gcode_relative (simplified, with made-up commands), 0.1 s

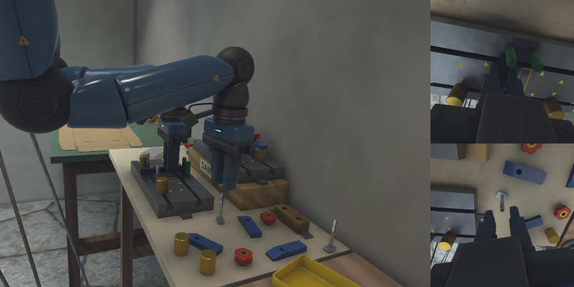R 435 -197 807, 0 0 -100, 25 -97 0, 24. L 397 15 766, 0 0 -100, -1 -100 0, 13. Base. Camera 141 -702 1046, 45 85 -27, 89 -45 8

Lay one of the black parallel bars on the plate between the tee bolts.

T1 G91 G1 X0.1 Y0.0 Z-3.7
T2 G91 G1 X0.1 Y0.0 Z-1.1 A0.0 B0.0 C0.0 S0.0
